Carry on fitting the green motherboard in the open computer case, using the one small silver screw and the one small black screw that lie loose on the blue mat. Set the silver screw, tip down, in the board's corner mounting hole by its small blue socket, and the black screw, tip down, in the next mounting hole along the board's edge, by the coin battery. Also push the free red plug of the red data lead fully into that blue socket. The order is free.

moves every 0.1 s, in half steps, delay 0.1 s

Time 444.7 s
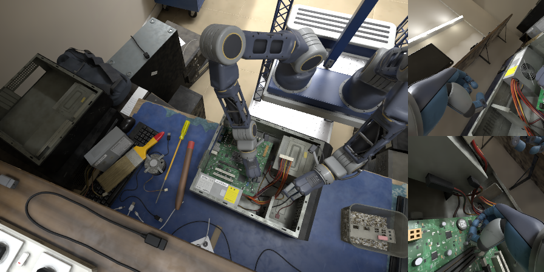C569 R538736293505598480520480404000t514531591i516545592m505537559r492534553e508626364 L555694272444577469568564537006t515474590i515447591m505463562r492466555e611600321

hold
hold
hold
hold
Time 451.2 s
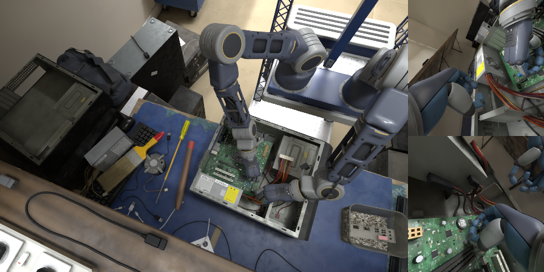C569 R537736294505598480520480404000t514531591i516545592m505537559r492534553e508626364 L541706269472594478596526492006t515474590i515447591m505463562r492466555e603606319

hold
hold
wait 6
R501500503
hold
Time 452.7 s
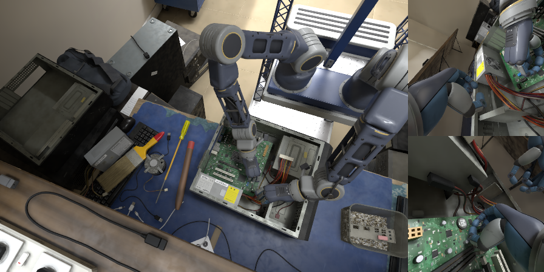C569 R537736294505598480520480404000t514531591i516545592m505537559r492534553e508626364 L541706269472594478596526492006t515474590i515447591m505463562r492466555e603606319

R502500505t501501499i500498499
Rt500501500i500499500 L501498503
R502498505t500498500i500501500
Ri500502500
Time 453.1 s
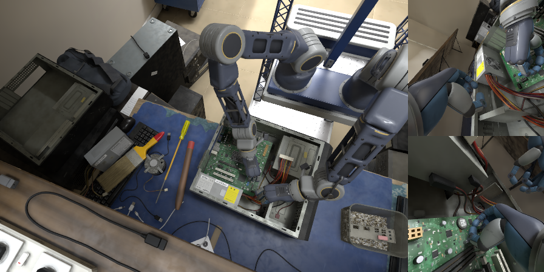C569 R537736294505598480520480404000t514531591i516545592m505537559r492534553e508626364 L541706269472594478596526492006t515474590i515447591m505463562r492466555e603606319

hold
hold
Rt500498501
Rt500497501
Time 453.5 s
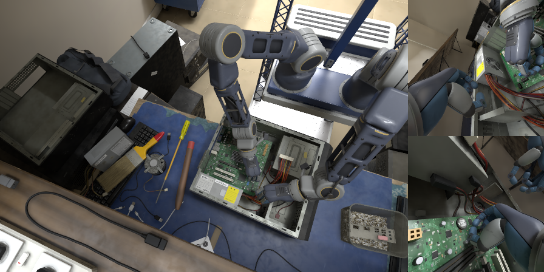C569 R537736294505598480520480404000t514531590i516547592m505537559r492534553e508626365 L541706269472594478596526492006t515474590i515447591m505463562r492466555e603606319

hold
hold
hold
Rt501497501
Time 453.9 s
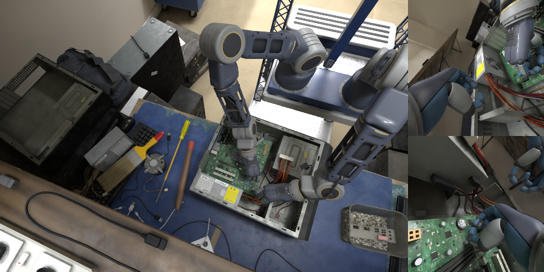C569 R537736294505598480520480404000t514530591i516547592m505537559r492534553e508626365 L541706269472594478596526492006t515474590i515447591m505463562r492466555e603606319

hold
R501494503
R501488503t501498500
R501480503
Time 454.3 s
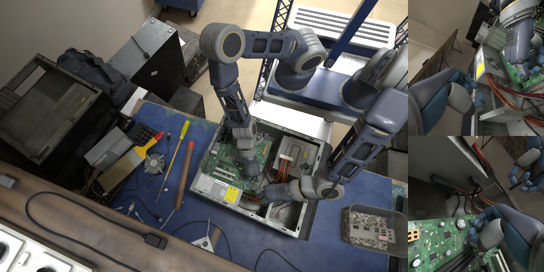C569 R537735294505598480520480404001t515528591i516547592m505537559r492534553e508625365 L541706269472594478596526492006t515474590i515447591m505463562r492466555e603606319

R502474501t500502500i500501500m500500501r500500501
R500472500t499503500m500500502r500500502
R500472500m500500503
R502480501r500500502
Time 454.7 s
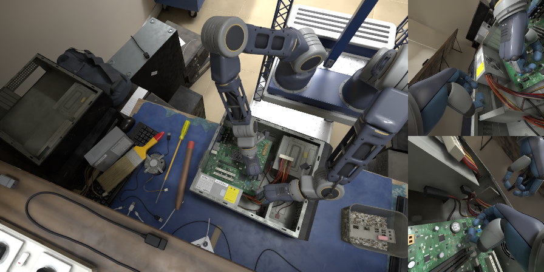C569 R537731294505598480520480404001t515529591i516548592m505537560r492534553e509621367 L541706269472594478596526492006t515474590i515447591m505463562r492466555e603606319

Ri499500499
hold
hold
hold
R498500499504496502500t501498499i500503500
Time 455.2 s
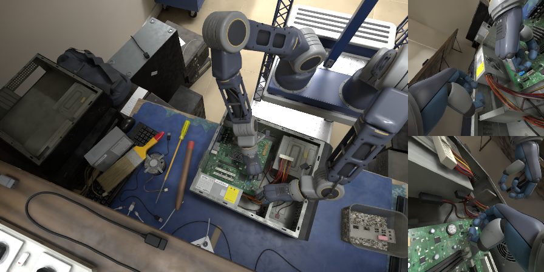C569 R537728294505598480520480404000t514530591i515548592m505537562r492534555e510620368 L541706269472594478596526492006t515474590i515447591m505463562r492466555e603606319

R495502496509488504500
R495504491515480506500
R495506491518478508500t500499500
R493506491520476509500
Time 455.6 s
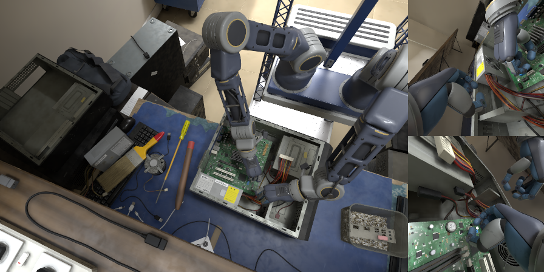C569 R536729293503599487529486405002t515529590i515551592m505537562r492534555e510620368 L541706269472594478596526492006t515474590i515447591m505463562r492466555e603606319

R493506491522474509500
R493506491520476509500
R495504491517480507500
R496510494513486505500
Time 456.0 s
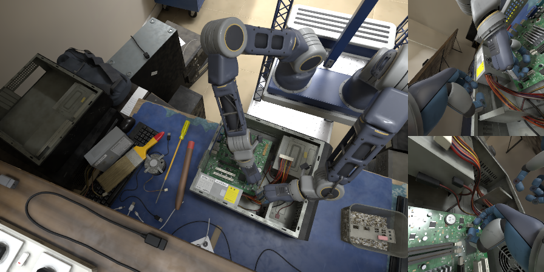C569 R534731292498600503546504411003t515528590i515551592m505537562r492534555e508624366 L541706269472594478596526492006t515474590i515447591m505463562r492466555e603606319

R499516497507492503500
R501514498
R502510501
hold
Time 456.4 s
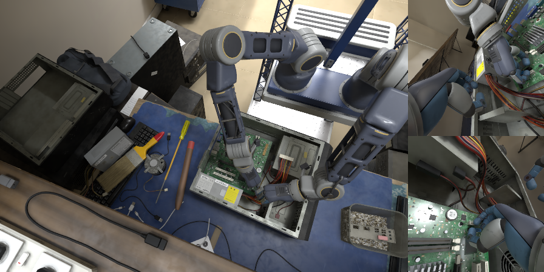C569 R534734291495599509552510415003t515528590i515551592m505537562r492534555e507627362 L541706269472594478596526492006t515474590i515447591m505463562r492466555e603606319

hold
hold
hold
Ri499500501
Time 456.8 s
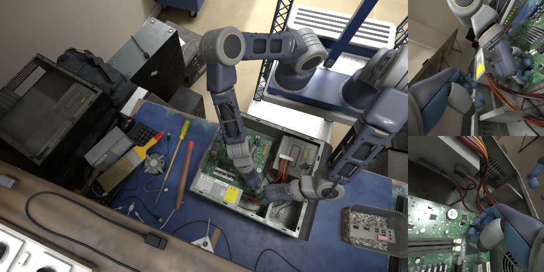C569 R534735291495599509552510415003t515528590i515551591m505537562r492534555e508627362 L541706269472594478596526492006t515474590i515447591m505463562r492466555e603606319

R500500500
hold
hold
hold
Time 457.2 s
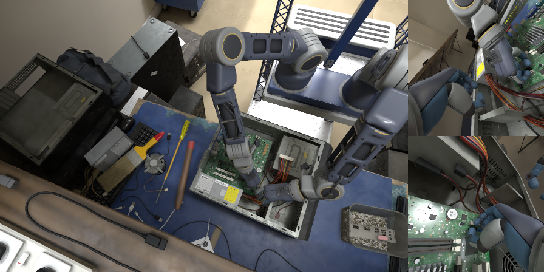C569 R534735291495599509552510415003t515528590i515550591m505537562r492534555e507627362 L541706269472594478596526492006t515474590i515447591m505463562r492466555e603606319

Ri499502501
hold
hold
R498500499
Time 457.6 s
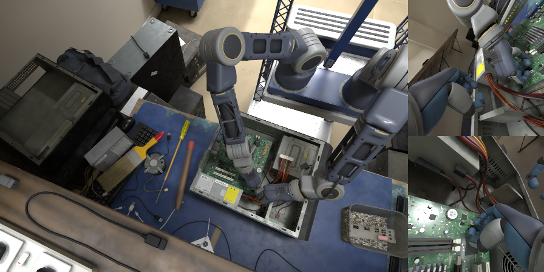C569 R534735291495599509552510415003t515528590i515550591m505537562r492534555e507627362 L541706269472594478596526492006t515474590i515447591m505463562r492466555e603606319

R499500497
R499500497
R499500497i499502501
R499500497
